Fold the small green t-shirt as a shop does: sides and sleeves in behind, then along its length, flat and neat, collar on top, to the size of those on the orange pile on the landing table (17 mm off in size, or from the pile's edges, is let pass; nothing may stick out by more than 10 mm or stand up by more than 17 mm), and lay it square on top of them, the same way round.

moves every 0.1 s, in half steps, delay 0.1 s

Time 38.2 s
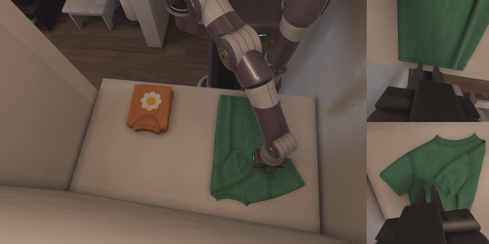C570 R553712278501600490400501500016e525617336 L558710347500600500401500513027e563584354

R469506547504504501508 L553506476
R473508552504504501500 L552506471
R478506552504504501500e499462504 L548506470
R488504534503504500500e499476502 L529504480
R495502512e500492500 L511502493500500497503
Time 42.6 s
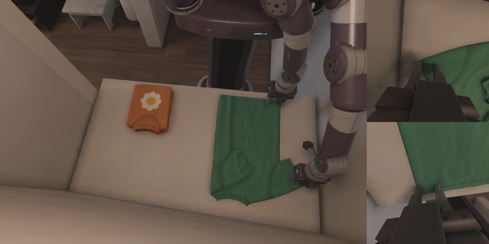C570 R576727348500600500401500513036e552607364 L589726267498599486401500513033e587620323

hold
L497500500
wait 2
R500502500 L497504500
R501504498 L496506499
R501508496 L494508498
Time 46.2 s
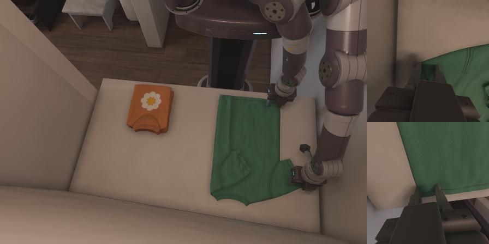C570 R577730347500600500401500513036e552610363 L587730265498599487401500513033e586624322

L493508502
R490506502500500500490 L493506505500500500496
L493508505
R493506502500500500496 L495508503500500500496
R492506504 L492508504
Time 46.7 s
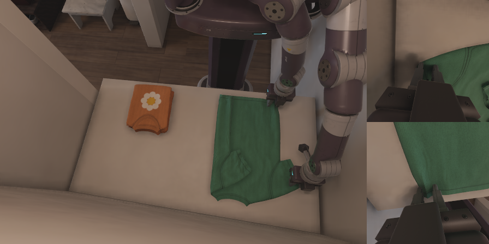C570 R576730347500600500401500513026e552610363 L586730265498599486401500514024e585624322

R490508502500500500495 L492506504500500500495
hold
R493506502500500500496 L495508503499498502496
R490506502 L495508503
R490508502500502500497 L493506502502500501497
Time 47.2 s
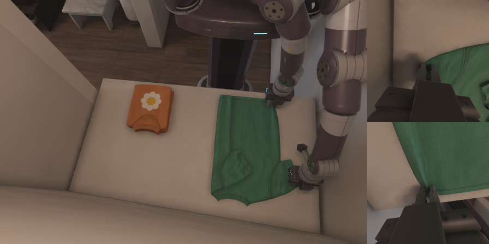C570 R575730347500600500401500512012e551609363 L585730265498599486401500513012e584624322

L492506504
R490506502500500500497 L493508502500500500497
L495508503
R493508502 L495506503
hold
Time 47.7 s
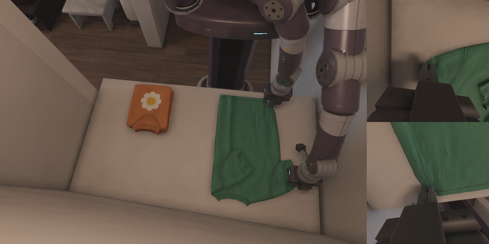C570 R573730348501600500401501513005e551609363 L584730266498599486401500513004e584624322

R493506502
L496508502
hold
L497506503
hold
R496508502
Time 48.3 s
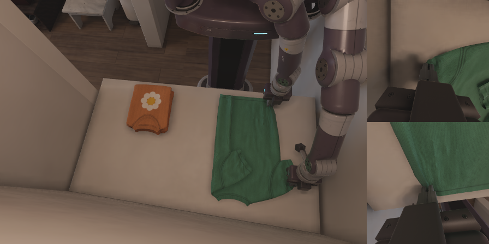C570 R573730348501600500401501513005e551609363 L583730266498599486401500513004e584624322

L497508503
R496506502
hold
L497506503
hold
R497508500
L497508503
R496506502
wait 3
R497508500 L497506503
hold
L499508502
R497506500
hold
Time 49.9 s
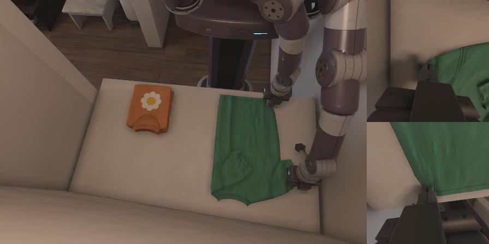C570 R573730348500600500401500513005e551609363 L583730266498599486401500513004e584624322

hold
hold
L499506502
R497508500
hold
hold
R497506500 L499508502
hold
hold
hold
R497508500 L499506502
hold
hold
R497506500
L499508502
hold
hold
R497508500 L499506502
hold
hold
R497506500 L499508502
hold
hold
L499506502
R497508500
hold
L499508502
R497506500
hold
L499506502
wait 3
R494502501500500497500 L496500502
R493496502498500496500 L495492503497500500500
R492492504499500494500 L493486502
R492490504499502494500 L492480504497500500500
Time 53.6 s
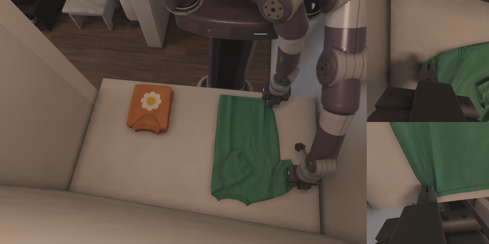C570 R572729348502600500401502513005e550608362 L583729266498599485401500513004e583622322

R492492504498502493500 L490478502496500502500
R493494502499500492500 L490478502496500502500
R493496502499500492500 L489478501494500501500
R492494501499500492500 L486478504
R492494501498500490500 L485478503494500501500
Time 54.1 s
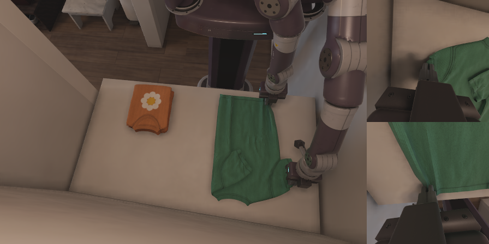C570 R570727348509600499401510513005e548604362 L580722266497598481401500513004e582616323

R492496504498500490500 L482480503494500501500
R492498504498500490500 L476478504494500501500
R492498501499500489500 L472478506494500501500
R490498502499500489500 L471478504493500502500
R491500505499500489500 L468480505492500501500
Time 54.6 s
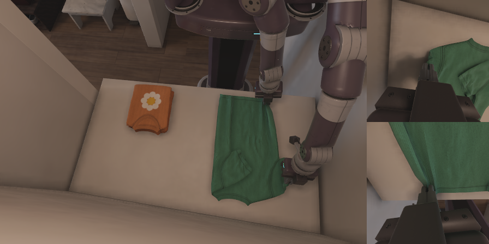C570 R569726348519598497403519513005e538605366 L575716267497597476401500513004e579609326

R492500504499500489500 L467482506492500501500
R490500502499500489500 L465486505492500501500
R490502502497500487500 L464492506494500501500
R491502505499500486500e462514518 L463494504493500499500
R491502505500500487500e472506508 L461498507493500496500
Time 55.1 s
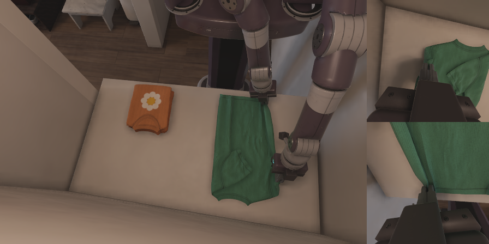C570 R567725349530595496406530513005e526609372 L566712268496595469401500513004e574604328

R492502504499500489500e480502502 L462498505494500495500
R492500504497498487500e486500499 L462498505494500495500
R492500504497498487500e489498494 L461498507494500495500e486504511
R493502502497500487500 L461498507495500493500
R492502501497500487500e492502491 L461500507495500493500
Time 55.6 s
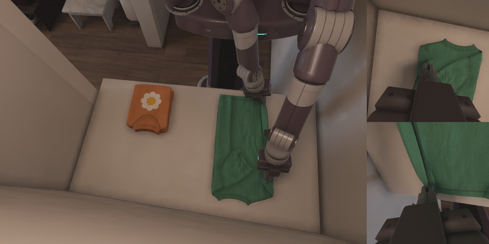C570 R565725349541591495410541512005e521609373 L555711269500593464401506513004e567604332

R492502501499500486500e497498485 L461504507495500493500
R493502502499500489500 L462504505494500492500
R493502502499500489500e491504492 L465508505495500491500
R493500502497500487500 L467508506496500489500
R493504502499500489500e489508494 L468512505498500490500e484512507
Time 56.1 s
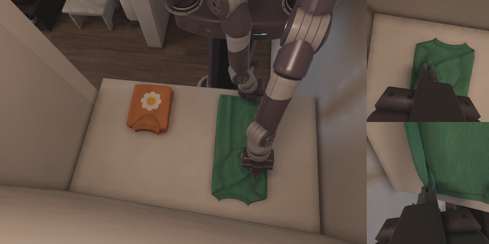C570 R563725349551586493415551512005e519610370 L545712271508591460402514512004e560610338

R493504502499500489500 L468514505498500490500
R494502501499500489500 L471518504499500489500
R494502501498500490500 L475520505499502489500
R493504502498500490500 L478520505498502490500
R495504503498500490500 L479520504498500490500
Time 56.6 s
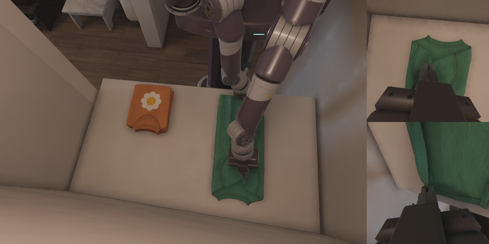C570 R561725349559580492421560511005e516612369 L538717272517589458404524513004e553616339

R495504503499500492500e498506483 L482520503499500492500
R496504502499500492500 L485520503498500493500
R496504502499500492500 L487520503498500493500
R496502502498500493500e496508489 L489520504499500494500e492514501
R496502502499500494500 L490518502499500494500
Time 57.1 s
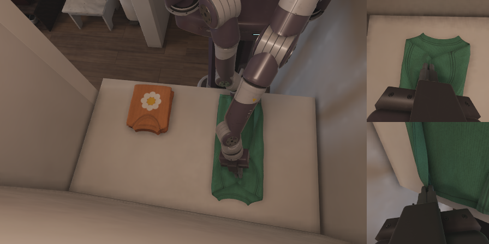C570 R560726349566575491426566510005e514615366 L534722272523587457406531512004e548624339

R499504502499500494500 L493516502499500494500
R499504502
R499502502
hold
hold
L500502500
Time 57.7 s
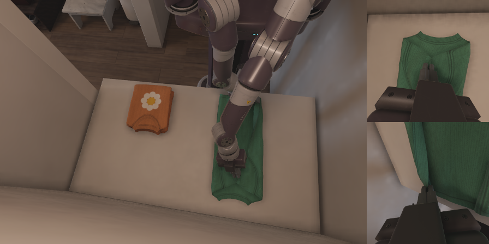C570 R559726350568573491428568510005e514616364 L532724272526587457407534512004e546627339

hold
L499500502
L495494503
L490492502499500502500
L487492503
L487494503499500502500
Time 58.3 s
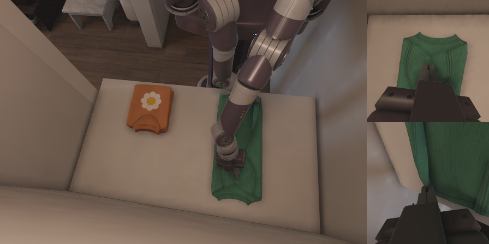C570 R559726350568573491428568510005e514616365 L531723273525587457406533512004e545626339

L486496504499502502500
L486500504497502503500
L486504504
L487506503497500503500
L489508504
